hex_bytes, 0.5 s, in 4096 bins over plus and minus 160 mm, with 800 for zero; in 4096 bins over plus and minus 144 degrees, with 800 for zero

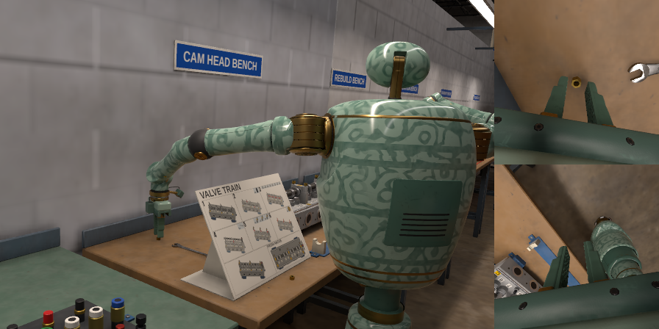R 695 217 1660, 0 100 0, 57 0 -82, 22. L -282 508 1504, 1 100 0, 51 -1 -86, 26. Base. Camera 534, 1 16 99, 100 -6 0

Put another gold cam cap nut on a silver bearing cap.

800800800800800800CC08057FC885800800800C2C800800800
